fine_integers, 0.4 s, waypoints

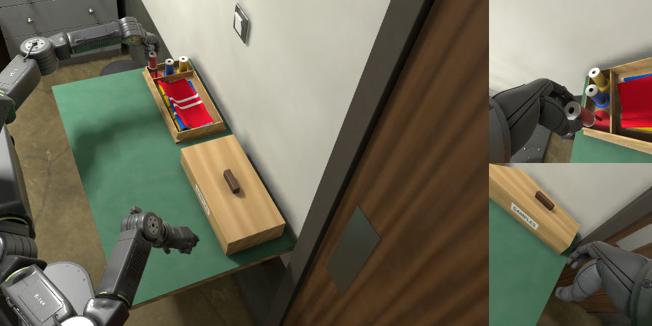R 457 -254 153, 0 0 -100, 100 0 0, 45, tips 13 11 104, 20 68 105, 5 68 106, -8 34 55, -18 33 50. L 635 547 119, 4 3 -100, -76 -65 -6, 24, tips 13 -18 104, 21 -56 105, 5 -54 105, -8 -35 48, -18 -34 44. Base. Camera 231 -863 1335, 33 53 -78, 91 -40 11
45733,-25367,15269,22204,22200,14,4506,1259,1063,10441,2039,6835,10506,544,6824,10556,-797,3400,5502,-1766,3279,4984,63545,54726,11915,-28074,12948,-385,2415,1288,-1838,10432,2076,-5648,10522,457,-5378,10508,-830,-3454,4782,-1822,-3447,4352,0,0,0

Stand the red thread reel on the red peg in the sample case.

45728,-25365,15277,22198,22196,3,4515,1234,988,10413,2035,6840,10503,541,6840,10559,-799,3408,5470,-1793,3324,4923,64650,54608,11908,-28629,11577,-207,940,1458,-3676,9944,1912,-4678,10238,442,-4506,10137,-835,-3466,4757,-1794,-3450,4352,0,0,0
